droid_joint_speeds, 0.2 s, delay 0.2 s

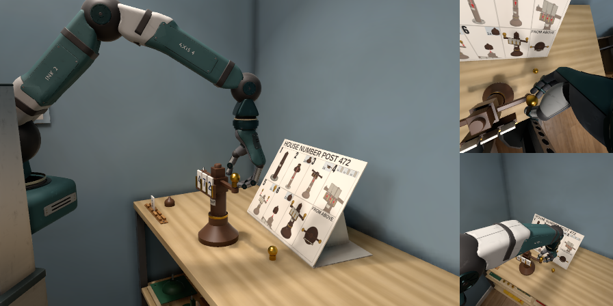R joints 70 33 88 59 39, 270 -478 1038, 19 57 -80, -26 -76 -60, 30, tips 15 24 124, 24 70 125, 6 69 125. Torso joints 679. Base. Camera -612 -611 1278, 97 16 -19, 17 -99 0

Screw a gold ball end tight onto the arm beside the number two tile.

[-0.15, 0.10, -0.17, 0.08, -1.99, 0.69, 0.000, 0.000, 0.000, 0.000, 0.000, 0.000, 0.000, 0.000, 0.000, 0.000, 0.000, 0.000, 0.00]
